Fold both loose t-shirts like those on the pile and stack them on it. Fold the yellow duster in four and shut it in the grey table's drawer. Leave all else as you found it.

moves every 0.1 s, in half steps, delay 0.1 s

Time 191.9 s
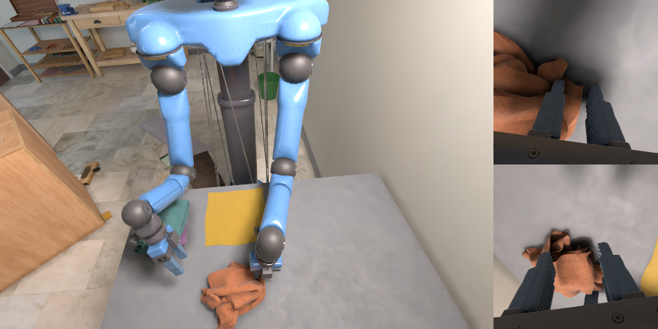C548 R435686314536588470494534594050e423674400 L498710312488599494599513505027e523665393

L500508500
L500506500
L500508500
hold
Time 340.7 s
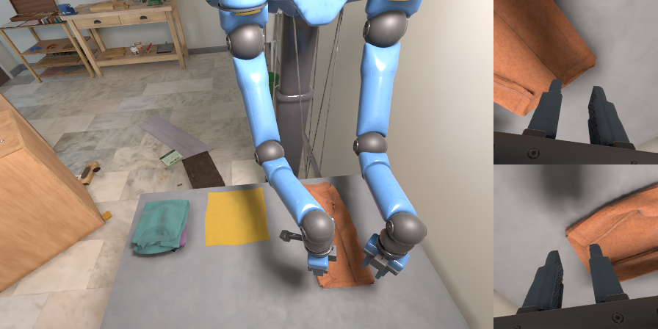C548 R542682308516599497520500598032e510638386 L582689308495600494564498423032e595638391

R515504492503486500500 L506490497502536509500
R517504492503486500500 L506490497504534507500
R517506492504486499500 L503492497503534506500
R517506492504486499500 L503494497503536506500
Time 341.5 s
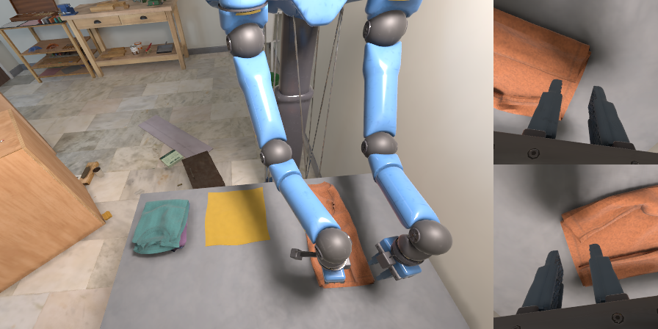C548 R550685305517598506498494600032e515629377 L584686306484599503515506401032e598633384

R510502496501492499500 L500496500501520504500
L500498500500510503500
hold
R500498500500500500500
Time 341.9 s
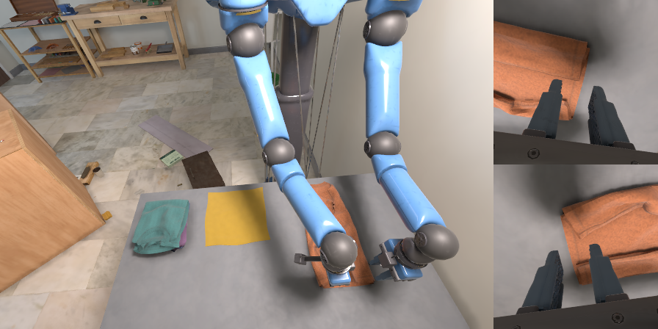C548 R551685304517598508495493600032e515627375 L584685306482598505506507400032e598631382

hold
hold
R501502501
R500510500e500510500 L500510503e500510500
R500526500e500526500 L500526503e500528500
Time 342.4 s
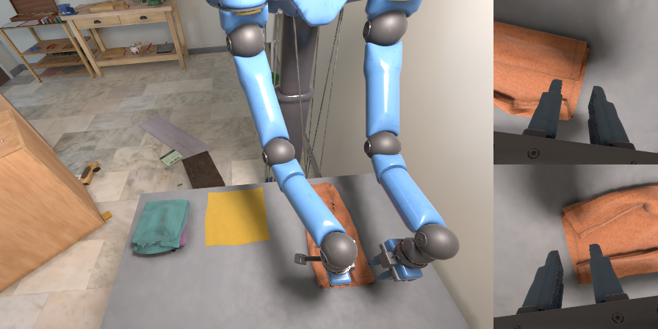C548 R551686304517598508494493600032e515628375 L584685306482598505506506400032e598632383

R500540500e500540500 L500542500e500540500
R500548500e500544500 L499548499e499542499
R500550500e500542500 L500548500e500542500
R500542500e500540500 L500542500e500540500
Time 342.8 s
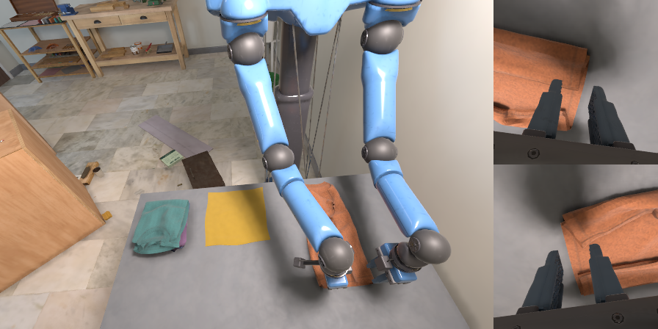C548 R551695304517598508494493600032e515637375 L584695306482598506506507400032e598641383

R500528500e500540500 L501530501e500540500
Re500526500 Le500524500
hold
hold
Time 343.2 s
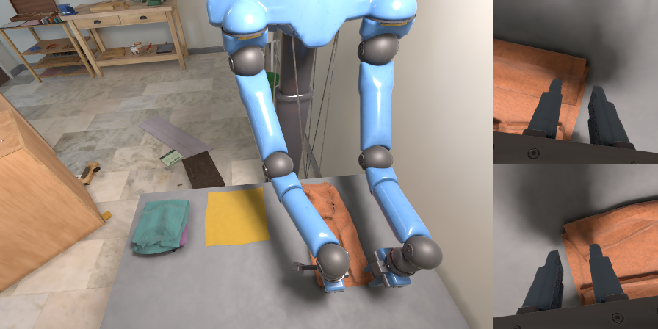C548 R551700304517598508494493600032e515642375 L584700306482598505506507400032e598647383

R500502503
hold
R500502500 L500502500
R499508499 L500508500
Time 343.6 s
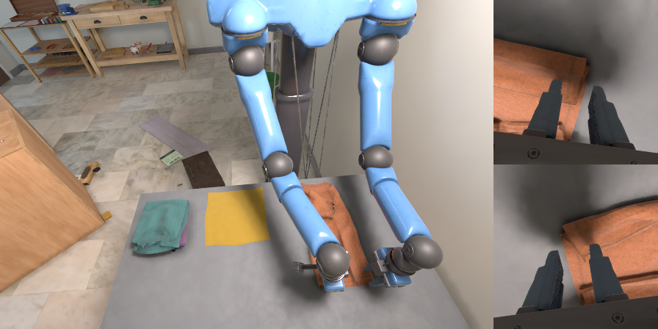C548 R551701304517598508494493600032e515642375 L584700306482598505506507400032e598647383

R499516499 L500516500
R499526499 L500528500501500499500
R499532499 L500534500
R497528500 L500528500
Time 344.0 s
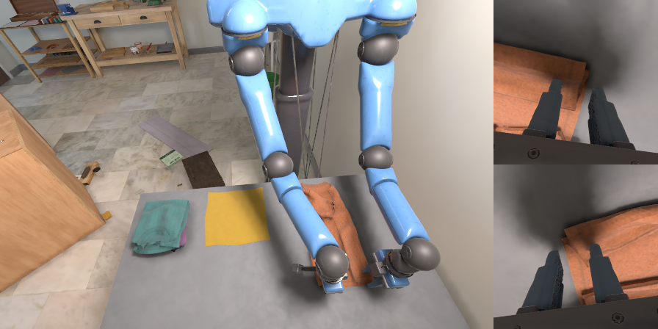C548 R551705304517598508494493600032e516641375 L584705306482598506506507400032e598646382

R497520500 L501520499
R500510500 L501510499
hold
hold
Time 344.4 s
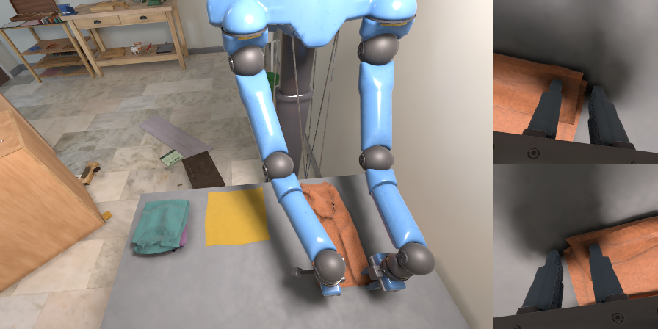C548 R551709304517598508494493600032e516641374 L584709306482598506506507400032e598646382

hold
R500502500
R500504500 L500502500
R500504500 L500504500
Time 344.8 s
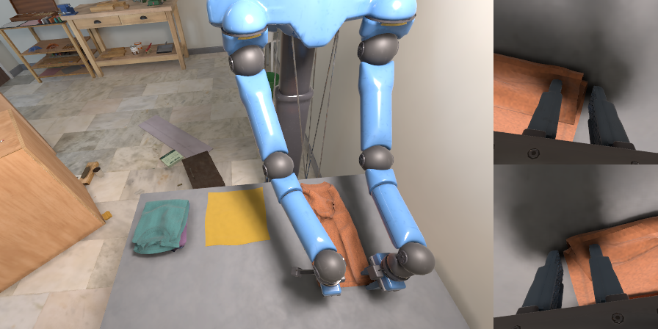C548 R551709304517598508494493600032e516641374 L584709306482598506506507400032e598646382

R500504500
R500506500 L500502500
R500506500 L500504500
hold
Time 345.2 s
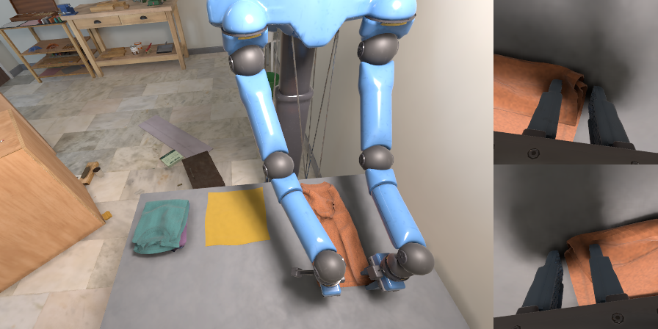C548 R551710304517598508494493600032e516640374 L584710306482598506506507400032e598646382

R499506501
R499506501500500500495 L500504500500500500495
R500506503 L500506503
R500506506500500500489 L498504504500500500489
R498506507 L500504506
